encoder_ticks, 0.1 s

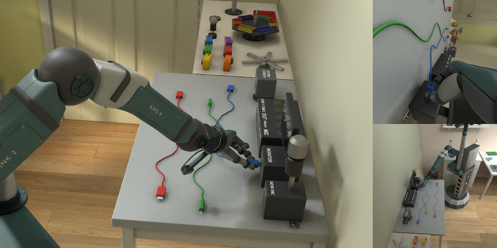R joints -89 49 87 -15 -64, 99 742 48, 55 55 -63, -70 71 0, 8, tips 16 31 124, 15 62 126, 7 45 63. Torso joints 540. Base. Camera 749 -62 796, -63 56 -53, 65 76 3
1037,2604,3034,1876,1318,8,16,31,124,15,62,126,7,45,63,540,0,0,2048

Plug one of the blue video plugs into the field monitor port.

1039,2607,3028,1879,1317,0,17,39,122,16,54,123,6,45,63,540,0,0,2048
